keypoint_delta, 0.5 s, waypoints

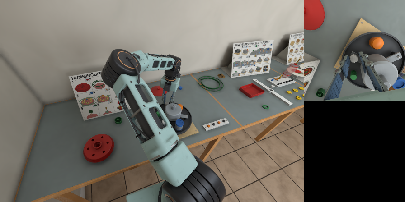R 102 611 600, -1 100 -1, 90 0 -43, 33. Base. Camera 728, 0 71 70, 100 0 0

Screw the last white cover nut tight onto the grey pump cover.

R511449504497500482507500513 B500500500
